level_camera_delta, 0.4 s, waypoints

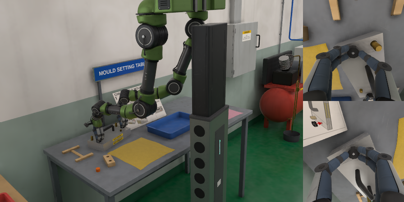R -246 758 1904, -1 100 0, 58 1 -82, 21, tips 0 -20 145, 12 18 146, -12 18 146. L -379 760 1687, -1 100 0, -57 0 82, 23, tips 0 21 146, 12 -19 147, -12 -19 147. Base. Camera 833, -2 30 95, 100 5 0

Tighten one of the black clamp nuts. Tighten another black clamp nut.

R501506499499514499485t500504499i500498499m500497499 L500504500500514500482t500470483i500525489m500523490 B500501500
